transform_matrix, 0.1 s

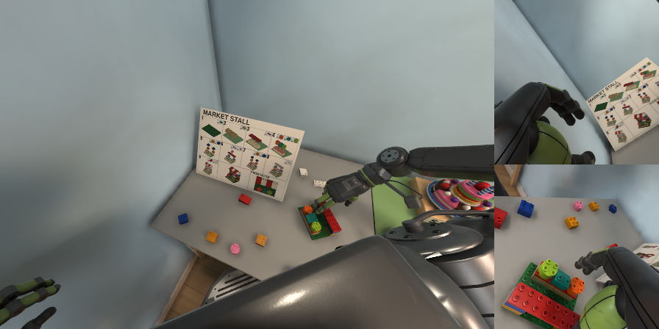R 230 -380 110, 0 1 -100, 15 99 1, 96, tips 15 -11 123, 24 103 125, 6 104 125, -10 40 66, -21 40 60. L 197 302 271, 55 -54 -64, -45 46 -77, 42, tips 15 -18 124, 24 -76 126, 6 -75 125, -10 -40 66, -21 -39 59. Base. Head -19 51. Camera 91 -25 637, 60 -21 -77, -32 -95 0
right matrix: -0.989 0.146 0.000 0.230 0.146 0.989 0.008 -0.380 0.001 0.008 -1.000 0.110; gripper: 0.096; thumb: 0.015 -0.011 0.123; index: 0.024 0.103 0.125; middle: 0.006 0.104 0.125; ring: -0.010 0.040 0.066; little: -0.021 0.040 0.060
left matrix: -0.708 -0.446 0.548 0.197 -0.706 0.457 -0.541 0.302 -0.009 -0.770 -0.638 0.271; gripper: 0.042; thumb: 0.015 -0.018 0.124; index: 0.024 -0.076 0.126; middle: 0.006 -0.075 0.125; ring: -0.010 -0.040 0.066; little: -0.021 -0.039 0.059
base: 0.000 0.000 0.000
head: -0.330 0.885

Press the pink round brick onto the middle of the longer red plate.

right matrix: -0.996 0.094 0.001 0.230 0.094 0.996 0.008 -0.357 0.000 0.008 -1.000 0.111; gripper: 0.075; thumb: 0.015 0.004 0.124; index: 0.024 0.089 0.126; middle: 0.006 0.093 0.125
left matrix: -0.708 -0.446 0.547 0.198 -0.706 0.457 -0.541 0.302 -0.009 -0.770 -0.639 0.271; little: -0.021 -0.039 0.058
